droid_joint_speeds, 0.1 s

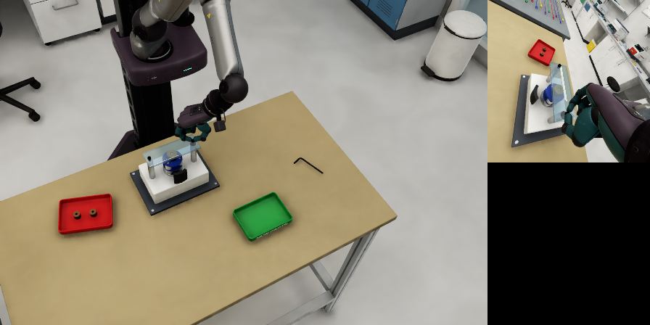R joints -38 38 -42 89 -8 78 120, 503 -28 157, 1 0 -100, -47 -88 -1, 0, tips 17 36 106, 19 55 108, 6 45 63, -11 43 57, -22 42 51. Torso joints 671. Base. Camera 1347 -325 1255, -52 29 -80, 43 90 5

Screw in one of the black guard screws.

[0.46, 0.39, -0.17, -0.59, 1.07, 0.95, 1.40, 1.00, 0.000, 0.000, 0.000, 0.000, 0.000, 0.000, 0.000, 0.000, 0.000, 0.000, 0.000, 0.000, 0.000, 0.000, 0.000, 0.000, 0.000, 0.000, 0.00]
